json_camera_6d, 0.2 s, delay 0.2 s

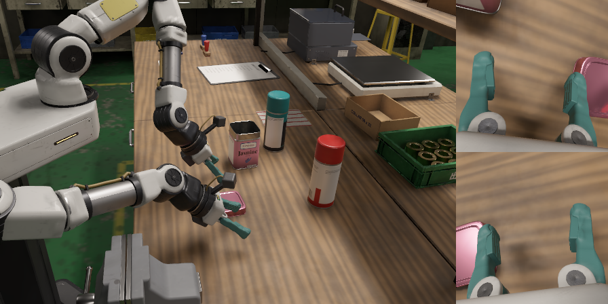R 24 146 881, 77 44 46, 20 51 -84, 72. L -29 43 1047, 54 63 55, 25 50 -83, 72. Camera 624, 3 -86 -52
{"right": {"position": [0.024, 0.146, 0.881], "rotation": [0.602, -0.738, -0.305, 0.203, 0.511, -0.835], "gripper": 0.072}, "left": {"position": [-0.029, 0.043, 1.047], "rotation": [0.803, -0.586, -0.113, 0.252, 0.505, -0.826], "gripper": 0.072}}

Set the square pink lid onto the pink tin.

{"right": {"position": [0.020, 0.167, 0.904], "rotation": [0.602, -0.737, -0.306, 0.202, 0.511, -0.835], "gripper": 0.072}, "left": {"position": [-0.027, 0.073, 1.055], "rotation": [0.802, -0.586, -0.113, 0.252, 0.505, -0.826], "gripper": 0.072}}
